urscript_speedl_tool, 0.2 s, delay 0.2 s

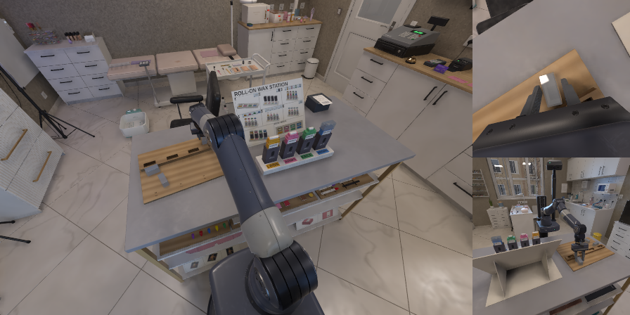R -176 655 750, -5 94 34, 99 0 16, 41. Base. Head -18 48. Camera 1575, 0 74 67, 100 0 0

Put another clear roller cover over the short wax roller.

speedl(in_tool([-0.003, -0.004, 0.006, 0.00, 0.00, 0.00]), a=5)
rq_move(159)
set_base([0.000, 0.000, 0.00])
set_head([0.00, 0.00])
